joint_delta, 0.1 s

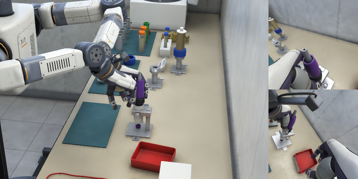R joints 128 63 -119 117 -87 53 -156, 519 -227 214, 1 1 -100, 87 50 1, 17, tips 15 24 124, 15 69 126, 7 43 74, -10 40 66, -21 39 60. L joints 100 5 -101 99 62 -101 157, 548 -46 142, 34 -23 -91, -55 -84 1, 39, tips 15 -20 124, 23 -74 125, 7 -74 125, -10 -41 66, -21 -39 60. Torso joints 596. Camera 712 -1379 897, -12 87 -47, 99 15 2

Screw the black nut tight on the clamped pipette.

R500501500500500500500500t500499500i500500500m500500500r500500500l500500500 L500500500500500500500493t500495500i500501499m500500500r500500500l500500500
